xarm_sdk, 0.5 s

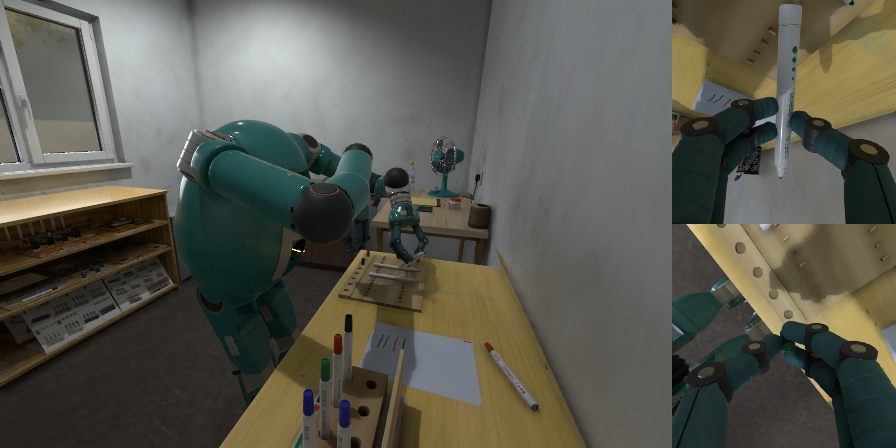R 302 -37 141, -6 9 -99, 83 -55 -10, 0, tips 0 -9 146, 12 7 146, -12 7 147. L 457 13 116, 30 -52 -80, 84 54 -4, 7, tips 0 13 145, 12 -12 146, -12 -12 146. Base. Camera 501 -767 428, -30 91 -28, 95 32 1
right.set_servo_cartesian([302.3, -36.6, 141.2, -174.5, -2.6, 56.4])
right.set_gripper_position(0)
right.move_thumb(0.0, -9.4, 145.5)
right.move_index(11.5, 6.6, 146.4)
right.move_middle(-11.5, 7.1, 147.1)
left.set_servo_cartesian([457.0, 13.2, 116.1, -177.3, 37.1, 124.6])
left.set_gripper_position(49)
left.move_thumb(0.0, 12.5, 144.6)
left.move_index(11.5, -11.9, 146.0)
left.move_middle(-11.5, -11.9, 145.8)
base.move(0.0, 0.0, 0.0)

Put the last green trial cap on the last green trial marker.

right.set_servo_cartesian([360.9, -134.9, 189.3, -166.7, -2.4, 37.2])
right.move_thumb(0.0, -6.0, 144.2)
right.move_index(11.5, 5.3, 145.5)
right.move_middle(-11.5, 2.5, 145.3)
left.set_servo_cartesian([440.8, -75.7, 104.6, -177.2, 57.8, 116.6])
left.set_gripper_position(0)
left.move_thumb(0.0, -9.5, 133.6)
left.move_index(11.5, 8.1, 136.5)
left.move_middle(-11.5, 8.1, 136.8)
